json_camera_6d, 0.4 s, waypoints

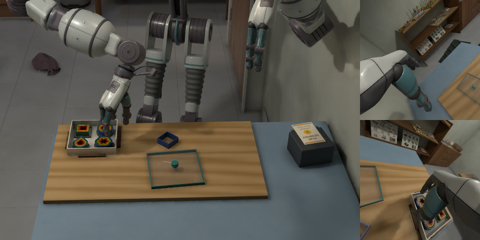R -214 20 2022, 1 82 58, -64 45 -62, 42, tips 22 15 154, 21 101 155, 9 54 91. L 211 -188 1637, -1 81 58, 27 -56 79, 119, tips 21 13 152, 30 -130 154, 6 -130 154. Base. Camera 2077, 1 -81 -58
{"right": {"position": [-0.214, 0.020, 2.022], "rotation": [0.767, 0.362, -0.530, -0.641, 0.449, -0.622], "gripper": 0.042, "thumb": [0.022, 0.015, 0.154], "index": [0.021, 0.101, 0.155], "middle": [0.009, 0.054, 0.091]}, "left": {"position": [0.211, -0.188, 1.637], "rotation": [-0.964, -0.161, 0.211, 0.265, -0.559, 0.786], "gripper": 0.119, "thumb": [0.021, 0.013, 0.152], "index": [0.030, -0.130, 0.154], "middle": [0.006, -0.130, 0.154]}, "base": [0.000, 0.000, 0.000]}

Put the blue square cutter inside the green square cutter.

{"right": {"position": [-0.050, 0.016, 2.045], "rotation": [0.775, 0.373, -0.511, -0.632, 0.448, -0.632], "gripper": 0.042, "thumb": [0.022, 0.015, 0.154], "index": [0.022, 0.101, 0.155], "middle": [0.009, 0.054, 0.093]}, "left": {"position": [0.212, -0.187, 1.636], "rotation": [-0.964, -0.162, 0.211, 0.265, -0.558, 0.786], "gripper": 0.119, "thumb": [0.021, 0.013, 0.152], "index": [0.030, -0.130, 0.154], "middle": [0.006, -0.130, 0.154]}, "base": [0.000, 0.000, 0.000]}
